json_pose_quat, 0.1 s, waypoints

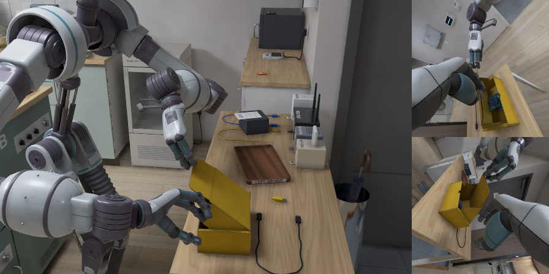R 631 -455 158, 71 27 -64, -6 94 33, 51, tips 21 22 153, 30 93 155, 5 94 154. L 528 -244 223, 40 8 -91, -36 93 -7, 0, tips 21 -52 152, 31 -64 155, 6 -62 153. Base. Camera 931 -1297 820, -29 86 -42, 95 31 0
{"right": {"position": [0.631, -0.455, 0.158], "rotation": [0.387, 0.039, 0.906, 0.167], "gripper": 0.051, "thumb": [0.021, 0.022, 0.153], "index": [0.030, 0.093, 0.155], "middle": [0.005, 0.094, 0.154]}, "left": {"position": [0.528, -0.244, 0.223], "rotation": [0.207, -0.187, 0.960, 0.002], "gripper": 0.000, "thumb": [0.021, -0.052, 0.152], "index": [0.031, -0.064, 0.155], "middle": [0.006, -0.062, 0.153]}, "base": [0.000, 0.000, 0.000]}

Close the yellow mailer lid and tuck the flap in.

{"right": {"position": [0.682, -0.452, 0.171], "rotation": [0.273, 0.106, 0.951, 0.095], "gripper": 0.085, "thumb": [0.021, 0.004, 0.153], "index": [0.030, 0.112, 0.155], "middle": [0.006, 0.111, 0.154]}, "left": {"position": [0.529, -0.244, 0.221], "rotation": [0.198, -0.186, 0.962, 0.003], "thumb": [0.022, -0.059, 0.149], "index": [0.030, -0.057, 0.152], "middle": [0.007, -0.061, 0.153]}}
